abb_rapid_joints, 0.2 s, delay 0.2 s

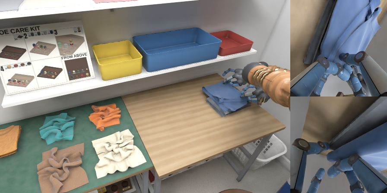R joints 62 50 -92 87 51 -46 -55, 826 -280 57, 58 30 -76, 1 93 38, 41, tips 0 -45 179, -21 0 142, 0 16 180, -72 0 179. L joints -27 70 -110 61 39 -89 7, 637 -280 59, 68 27 -68, 0 93 37, 37, tips 0 15 179, -21 0 142, 0 -42 177, -30 0 179. Torso joints 436. Base. Camera -84 773 920, 72 -28 -64, -36 -93 1
T_ROB_R: MoveAbsJ [61.5,50.2,-91.9,86.8,50.6,-45.6,-55.4], vmax, fine, tool0;
T_ROB_R: g_MoveTo 41.2;
T_ROB_R: Set_thumb [0.0,-44.7,179.0];
T_ROB_R: Set_index [-20.8,-0.1,141.6];
T_ROB_R: Set_middle [-0.4,16.1,179.8];
T_ROB_R: Set_ring [-71.8,0.0,178.9];
T_ROB_L: MoveAbsJ [-27.3,69.6,-109.9,61.5,38.8,-89.0,6.5], vmax, fine, tool0;
T_ROB_L: g_MoveTo 37.1;
T_ROB_L: Set_thumb [0.0,15.0,178.9];
T_ROB_L: Set_index [-20.6,0.1,142.0];
T_ROB_L: Set_middle [0.3,-41.7,176.5];
T_ROB_L: Set_ring [-30.2,0.1,179.0];
Set_torso [435.9];
Set_base [0.0,0.0,0.0];

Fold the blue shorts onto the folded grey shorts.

T_ROB_R: MoveAbsJ [62.2,51.6,-92.1,87.8,49.1,-47.5,-55.0], vmax, fine, tool0;
T_ROB_R: g_MoveTo 39.4;
T_ROB_R: Set_thumb [0.0,-44.8,179.0];
T_ROB_R: Set_index [-20.3,0.0,142.3];
T_ROB_R: Set_middle [-0.5,15.0,178.4];
T_ROB_R: Set_ring [-71.8,0.0,178.6];
T_ROB_L: MoveAbsJ [-29.0,71.9,-112.3,60.4,43.0,-86.0,8.6], vmax, fine, tool0;
T_ROB_L: g_MoveTo 47.0;
T_ROB_L: Set_index [-20.6,0.0,142.1];
T_ROB_L: Set_middle [6.0,-51.6,179.6];
T_ROB_L: Set_ring [-30.4,0.0,178.8];
